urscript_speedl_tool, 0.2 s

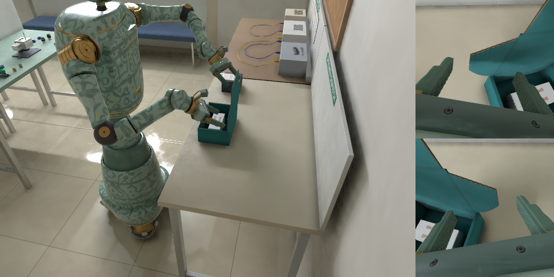R 35 729 1028, 80 57 17, 20 0 -98, 90. L 114 726 1348, 64 57 -51, -62 0 -78, 90. Base. Camera 919, -1 63 78, 100 2 0

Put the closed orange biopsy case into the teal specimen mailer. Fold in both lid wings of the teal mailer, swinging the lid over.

speedl(in_tool([-0.001, -0.001, 0.030, 0.00, 0.00, 0.00]), a=5) # right
rq_move(46) # right
speedl(in_tool([-0.003, -0.003, 0.027, 0.00, 0.00, 0.00]), a=5) # left
rq_move(47) # left
set_base([0.000, 0.000, 0.00])
